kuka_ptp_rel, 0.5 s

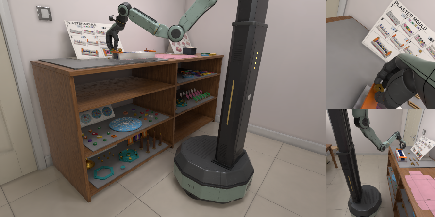R joints -40 34 85 -23 -90 36, 643 388 979, 0 0 -100, 100 -3 0, 15, tips 15 40 148, 31 73 149, 7 75 150, -14 52 68. Torso joints 678. Base. Camera -508 1182 1045, 61 -71 -35, -75 -66 2

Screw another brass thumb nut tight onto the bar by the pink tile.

PTP_REL {A1 -2.76, A2 4.01, A3 -7.42, A4 -8.83, A5 -6.08, A6 18.38}
GRIP(0.6)
SET_thumb({thumb_x 2.5, thumb_y 0.2, thumb_z 0.0})
SET_middle({middle_x 0.1, middle_y -0.5, middle_z -1.0})
SET_base({forward 0.0, left 0.0, turn_left 0.05})
